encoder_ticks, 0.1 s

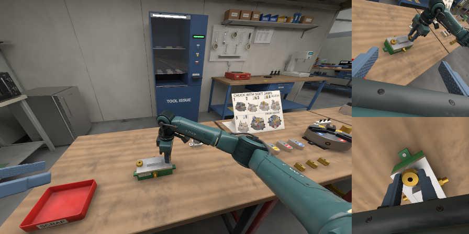R joints 72 17 -70 77 -110 100 163, 523 -67 75, 1 0 -100, -95 30 -1, 29. L joints -26 64 48 138 -67 57 -2, 352 240 276, 54 -75 -39, -67 -66 34, 110. Torso joints 349. Base. Camera 118 -19 505, 87 -19 -46, -21 -98 0
2871,2240,1249,2928,793,3183,3905,29,1753,2772,2597,3621,1286,2702,2022,110,349,0,0,2048

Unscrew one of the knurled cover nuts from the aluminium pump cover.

2870,2238,1252,2922,791,3184,3935,0,1753,2773,2596,3620,1286,2701,2022,110,349,0,0,2048
